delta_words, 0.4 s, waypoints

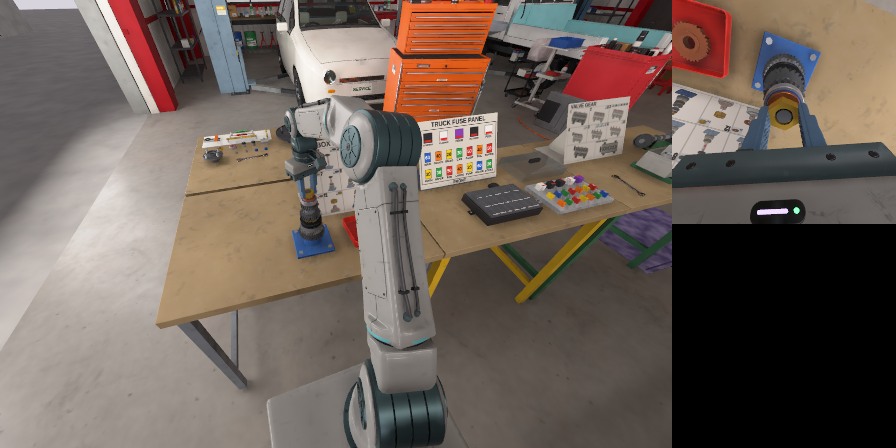R -88 487 653, 0 100 1, -77 0 -64, 31. Camera 722, 0 69 72, 100 0 0

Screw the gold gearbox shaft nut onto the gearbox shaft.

R right 1 down 3 near 1 tipnear 1 cw 49 close 10
